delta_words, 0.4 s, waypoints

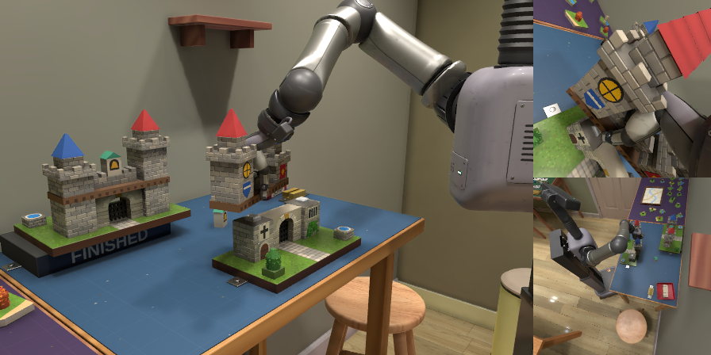R -37 213 766, 1 100 3, -93 0 36, 50, tips 12 6 105, 17 69 105, 3 68 105, -11 67 102. Base. Camera 352, 0 24 97, 100 0 0

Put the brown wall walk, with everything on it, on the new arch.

R right 44 down 18 away 40 cw 13 close 14t501537491i500479496m500489498r501493499 B500500500
